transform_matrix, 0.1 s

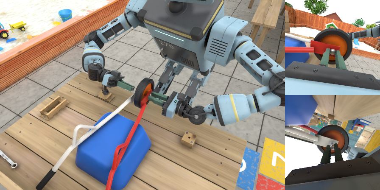R 477 3 131, -14 99 -5, -84 -15 -52, 13. L 459 114 133, 16 -99 0, -99 -16 1, 20. Base. Camera 972 479 758, -55 -45 -70, -63 77 0
right matrix: 0.519 -0.842 -0.145 0.477 0.030 -0.152 0.988 0.003 -0.854 -0.518 -0.053 0.131; gripper: 0.013
left matrix: 0.010 -0.987 0.158 0.459 0.002 -0.158 -0.987 0.114 1.000 0.010 0.001 0.133; gripper: 0.020
base: 0.000 0.000 0.000

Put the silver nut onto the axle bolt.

right matrix: 0.500 -0.854 -0.141 0.476 0.070 -0.122 0.990 0.006 -0.863 -0.505 -0.002 0.133; gripper: 0.010
left matrix: 0.010 -0.988 0.157 0.459 0.002 -0.157 -0.988 0.113 1.000 0.010 0.001 0.133; gripper: 0.016
